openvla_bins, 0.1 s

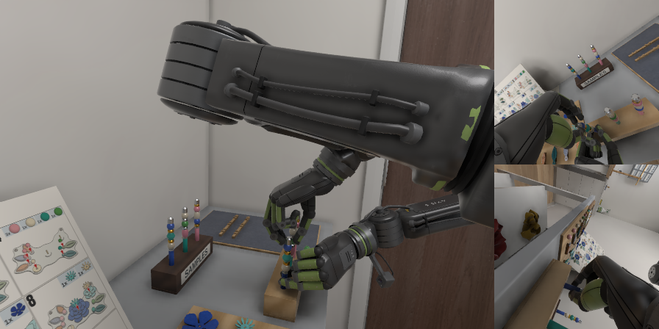R 75 217 584, -90 28 34, -29 19 -94, 0, tips 15 37 124, 17 57 125, 7 45 63, -10 43 56, -22 42 51. L 78 134 566, -4 98 20, 99 7 -14, 12, tips 15 -33 125, 24 -60 126, 6 -60 125, -10 -40 66, -22 -39 59. Base. Camera 404, 3 -98 -21

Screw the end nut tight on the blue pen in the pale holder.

128 128 128 128 128 128 0 128 128 128 128 128 128 128 128 128 128 128 128 128 128 128 128 128 128 128 128 128 9 128 127 128 128 130 128 128 129 128 128 128 128 128 128 128 128 128 128
